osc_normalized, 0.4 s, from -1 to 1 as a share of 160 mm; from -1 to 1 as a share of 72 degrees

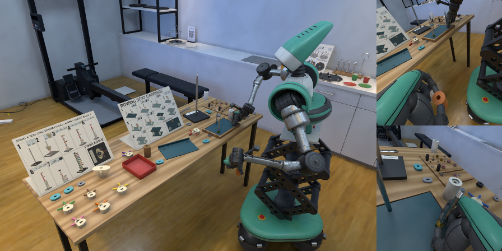R 435 -147 15, 32 15 -94, 42 -91 0, 6, tips 17 32 106, 18 60 108, 6 45 63, -10 43 56, -22 42 51. L 208 400 77, -24 -25 -94, -71 71 0, 12, tips 17 -28 107, 18 -64 108, 6 -45 63, -10 -43 56, -22 -42 51. Base. Camera -54 1468 940, 40 -77 -49, -89 -46 1

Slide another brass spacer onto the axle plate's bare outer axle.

[0.000, 0.000, -0.003, 0.000, 0.000, 0.000, 0.70, 0.000, -0.027, -0.001, -0.007, 0.047, 0.001, 0.000, -0.006, 0.038, 0.001, -0.012, 0.023, 0.000, -0.010, 0.019, 0.000, 0.000, 0.000, 0.000, 0.000, 0.000, 1.00, 0.000, 0.000, 0.000, 0.000, 0.000, 0.000, 0.000, 0.000, 0.000, 0.000, 0.000, 0.000, 0.000, 0.000, 0.000, 0.000, 0.000, 0.000]
